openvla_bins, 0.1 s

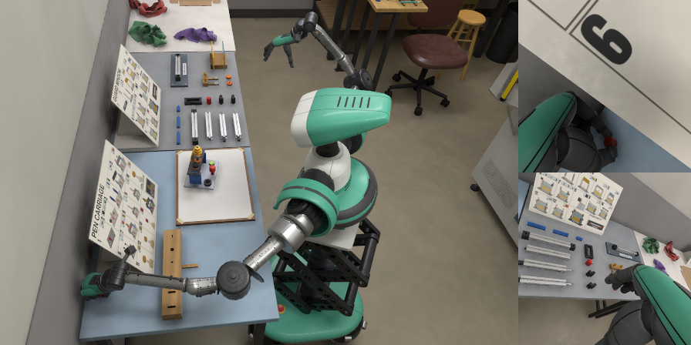R 83 -467 1748, -6 68 73, -92 -31 22, 96, tips 15 -12 123, 21 106 124, 4 106 125, -13 107 122, -28 104 102. L -509 391 1346, -7 68 73, 96 24 -14, 3, tips 15 -33 124, 16 -58 126, 6 -44 67, -10 -40 59, -21 -40 54. Base. Camera 1286, 6 -68 -73

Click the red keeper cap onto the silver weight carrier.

128 128 128 128 128 128 255 128 128 128 128 128 128 128 128 128 128 128 128 128 128 128 129 125 124 128 128 128 0 128 128 128 128 128 128 128 128 128 128 128 128 128 128 128 128 128 128
